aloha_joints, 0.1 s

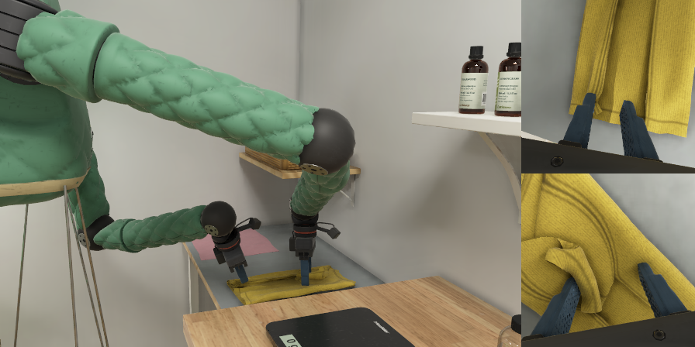R joints 72 19 -110 86 -109 69 -76, 731 6 827, 0 -10 -100, -50 -86 9, 64. L joints 8 13 -50 114 -16 -108 40, 543 19 856, 38 32 -87, -1 -94 -35, 28. Torso joints 892. Base. Camera 208 -1131 1360, 32 93 -18, 95 -32 0
[0.136, 0.235, -0.865, 1.996, -0.280, -1.883, 0.698, 0.26, 1.257, 0.338, -1.917, 1.502, -1.906, 1.211, -1.321, 0.59, 0.892, 0.000, 0.000, 0.000]

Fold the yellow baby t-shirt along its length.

[0.136, 0.235, -0.865, 1.996, -0.281, -1.883, 0.698, 0.26, 1.258, 0.355, -1.920, 1.522, -1.912, 1.210, -1.315, 0.59, 0.892, 0.000, 0.000, 0.000]
